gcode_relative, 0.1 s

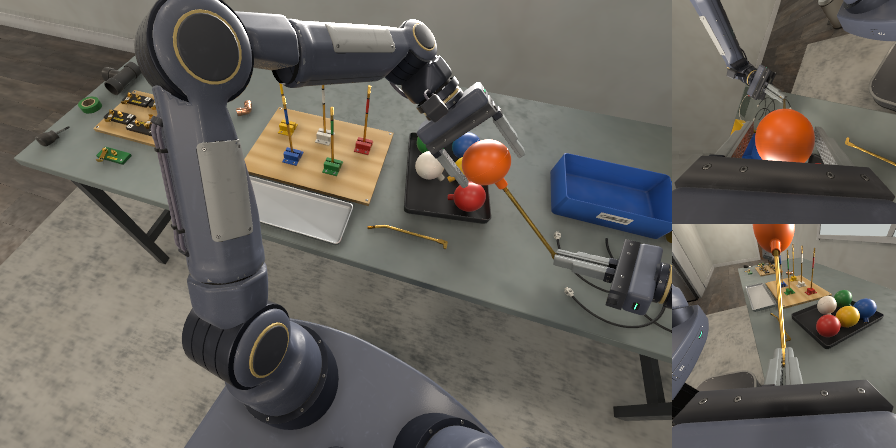R 457 -198 165, 11 90 -43, 99 -12 0, 3. L 480 -8 288, -10 -82 -57, -34 57 -75, 86. Camera 33 33 690, 47 26 -85, 49 -87 0

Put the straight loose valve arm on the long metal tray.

T1 G91 G1 X0.0 Y0.0 Z0.0 A0.0 B0.0 C0.0 S0.0
T2 G91 G1 X0.1 Y0.0 Z0.0 A1.8 B10.0 C6.9 S85.7
